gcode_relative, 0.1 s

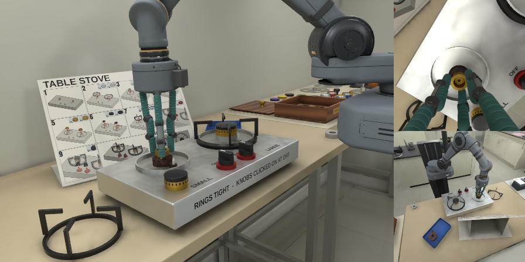R 483 344 112, 0 0 -100, -19 -98 0, 32. Camera -94 811 356, 68 -69 -27, -72 -69 -5

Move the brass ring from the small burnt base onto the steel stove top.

G91 G1 X0.3 Y-0.3 Z4.8 A0.0 B0.0 C0.0 S0.0
